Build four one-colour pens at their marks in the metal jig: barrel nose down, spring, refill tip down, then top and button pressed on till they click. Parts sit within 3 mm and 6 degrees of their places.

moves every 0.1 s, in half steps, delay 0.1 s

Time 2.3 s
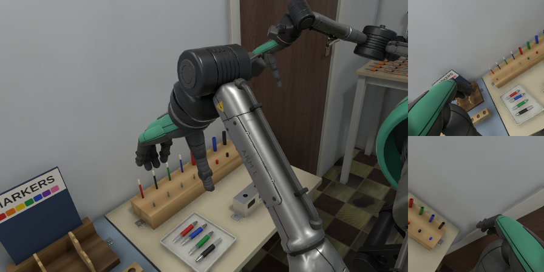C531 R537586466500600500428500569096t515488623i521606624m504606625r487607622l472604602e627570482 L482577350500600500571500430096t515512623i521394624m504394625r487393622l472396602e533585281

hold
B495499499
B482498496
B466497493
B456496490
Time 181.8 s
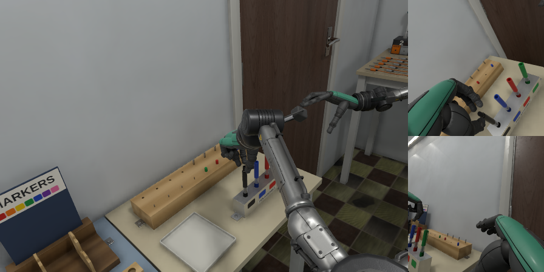C531 R581620463421552467438430537096t515488623i521606624m504606625r487607622l472604602e713589457 L515615402501600509536508407018t515469624i524436626m506437625r490460566l478461560e534586293

L500460513500498500500
L500474530
L502498556497496501500
L504518578497492501500
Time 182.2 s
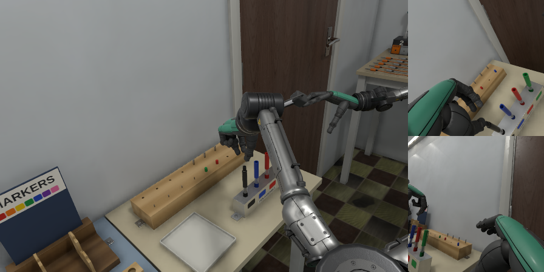C531 R582620463421552467438430537096t515488623i521606624m504606625r487607622l472604602e713589457 L514609406501600509537508407018t515469624i524436626m506437625r490460566l478461560e532586297

L506530591499492502500
L504536592501492503500
L504540592501492503500
L504542592499492504500e509516588
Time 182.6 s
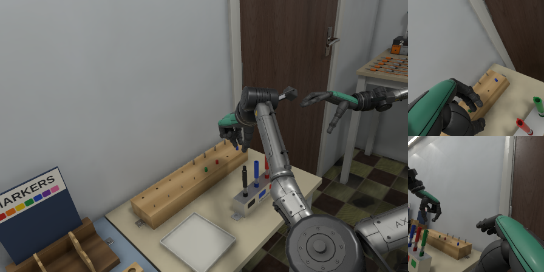C531 R581620463421552467438430537096t515488623i521606624m504606625r487607622l472604602e713589457 L515615425500600508542507410018t515469624i524436626m506437625r490460566l478461560e531594316

L504542592499492504500
L504542592501490503500
L504544591501492503500
L504548586501492504500
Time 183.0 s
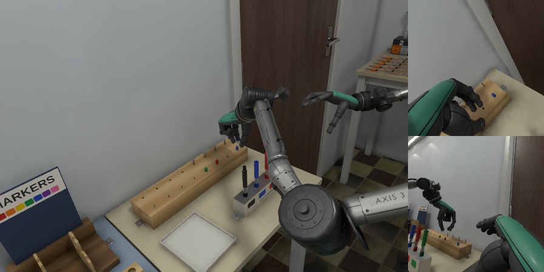C531 R581620463421552467438430537096t515488623i521606624m504606625r487607622l472604602e713589457 L515624445498600507548507412018t515469624i524436626m506437625r490460566l478461560e534597336

L503552571
L504554550501496503500
L500546525
L499536508502498501500
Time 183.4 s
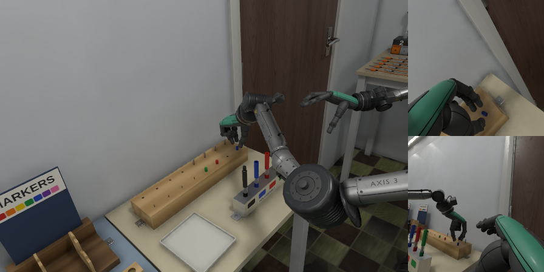C531 R582620463421552467438430537096t515488623i521606624m504606625r487607622l472604602e713589457 L516636459497600506551507414018t515469624i524436626m506437625r490460566l478461560e541599351

L498520499
hold
hold
Lt500498501i500504500m500503500
Lt500496501i500506500m500505500
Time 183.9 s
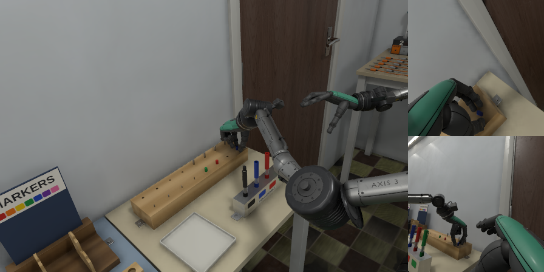C531 R582620463421552467438430537096t515488623i521606624m504606625r487607622l472604602e713589457 L515638459496600507551508414017t515469624i524436626m506437625r490460566l478461560e541600351

Lt500495500i500506500m500505500
Lt501493500i499506500m500505500
Lt500494500i499506500m500505500
Lt500494500i500507500m500505500
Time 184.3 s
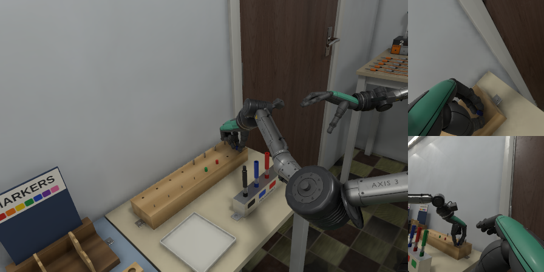C531 R582620463421552467438430537096t515488623i521606624m504606625r487607622l472604602e713589457 L515638459496600507551508414007t515465625i524443626m506443625r490460566l478461560e541600351

L500500500t500497499m500505499
L500498500t500497499i500502499m500501499r500500499
L500492500i499500499l501500499
L500486500t501497499i499499499
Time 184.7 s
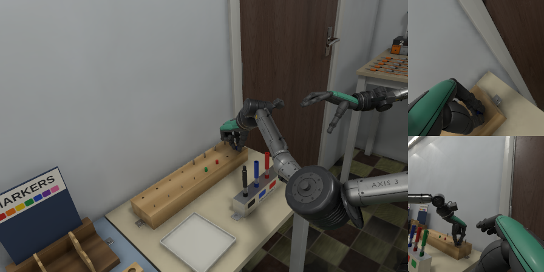C531 R582620463421552467438430537096t515488623i521606624m504606625r487607622l472604602e713589457 L515638459496600507551508414001t515463625i524448626m506446626r490460566l478461560e541600351

L500482500i500498500r500500499
L500482500
L499478497
L501468492
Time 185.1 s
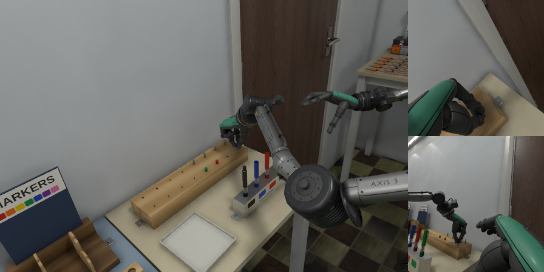C531 R582620463421552467438430537096t515488623i521606624m504606625r487607622l472604602e713589457 L516635459496600507551508414001t514463625i523449626m506445625r490460565l479461559e541599351

L503456480500502500500
L507450456498504499500
L511450432498506499500e469492438
L512454417500508500500
